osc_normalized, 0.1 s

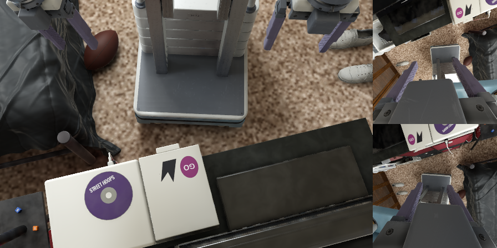R 569 -221 413, 6 21 -98, -7 -97 -22, 55. L 587 162 475, 0 0 -100, 0 -100 0, 80. Camera 899 -11 1025, -29 0 -96, -4 100 1

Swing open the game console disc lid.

[0.029, 0.050, -0.107, 0.101, -0.024, -0.032, -0.20, 0.000, 0.000, 0.000, 0.000, 0.000, 0.000, -1.00]
